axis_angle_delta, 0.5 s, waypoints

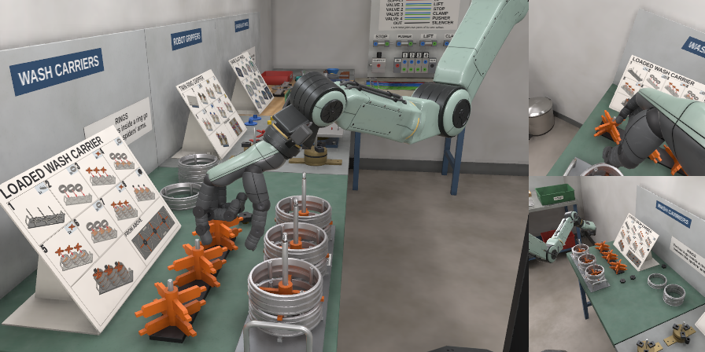R 622 508 182, 5 27 -96, 100 -3 4, 33, tips 20 21 149, 20 94 150, 8 53 90, -13 48 80. Base. Camera 449 1183 543, 16 -92 -35, -99 -16 -2

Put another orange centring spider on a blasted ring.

position: 2.8 0.2 -4.2; rotation: 0.83 0.44 0.36 4.8; gripper: 2.5; thumb: 0.0 0.3 0.0; index: 0.0 -0.8 0.0; middle: 0.0 0.0 0.0; ring: 0.0 0.0 0.0
base: 0.0 0.0 0.0
